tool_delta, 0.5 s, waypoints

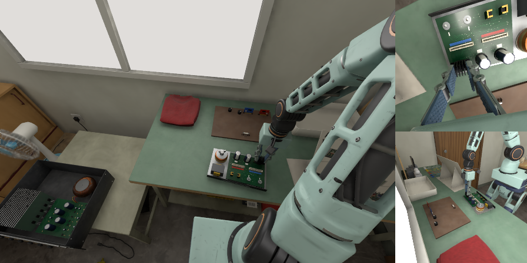R 277 632 365, -1 100 0, -97 0 26, 25. Base. Camera 696, 0 78 63, 100 0 0

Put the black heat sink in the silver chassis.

R501500511500500500488 B500500500
